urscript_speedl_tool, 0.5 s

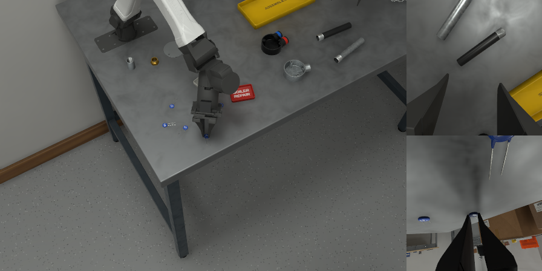R -12 1219 725, -9 74 -67, 99 -1 -14, 13. L 411 1123 1136, -2 99 -16, -93 4 36, 75. Camera 1232, -1 86 51, 100 2 0

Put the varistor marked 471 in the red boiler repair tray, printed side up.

speedl(in_tool([0.000, 0.048, -0.144, -0.57, -0.36, -0.50]), a=5) # right
rq_move(218) # right
speedl(in_tool([0.000, 0.000, 0.000, 0.00, 0.00, 0.00]), a=5) # left
rq_move(0) # left
